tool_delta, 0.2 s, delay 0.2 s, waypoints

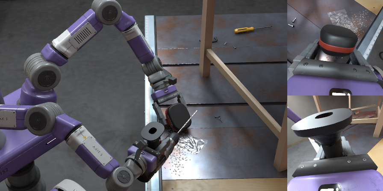R 20 1112 1091, 57 6 82, 82 1 -57, 39. L 82 1266 1361, 38 66 -65, -86 0 -50, 94. Camera 2155, -2 64 76, 100 3 0

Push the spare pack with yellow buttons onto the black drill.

R503499500500500500490 L511500476500501500500
